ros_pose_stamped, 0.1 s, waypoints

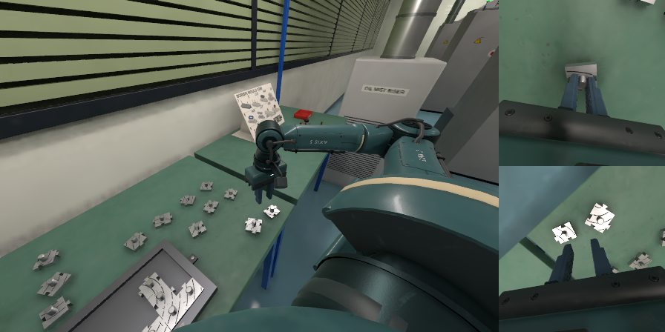R 341 -321 112, 1 0 -100, 16 99 0, 28. L 463 350 48, 0 0 -100, -96 -27 0, 13. Base. Camera 96 -56 495, 62 -52 -59, -64 -77 0
right_pose: {position: {x: 0.3414, y: -0.3213, z: 0.1118}, orientation: {x: 0.082, y: 0.997, z: -0.001, w: 0.003}}
right_gripper: {position: 0.0284}
left_pose: {position: {x: 0.4628, y: 0.3496, z: 0.0477}, orientation: {x: 0.796, y: -0.606, z: 0.000, w: 0.001}}
left_gripper: {position: 0.0134}
base: {forward: 0.0000, left: 0.0000, turn_left: 0.000}

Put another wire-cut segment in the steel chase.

right_pose: {position: {x: 0.3422, y: -0.3206, z: 0.1121}, orientation: {x: 0.087, y: 0.996, z: -0.001, w: 0.003}}
left_pose: {position: {x: 0.4329, y: 0.2859, z: 0.0824}, orientation: {x: 0.794, y: -0.608, z: -0.002, w: 0.004}}
left_gripper: {position: 0.0004}
base: {forward: 0.0002, left: 0.0000, turn_left: 0.000}
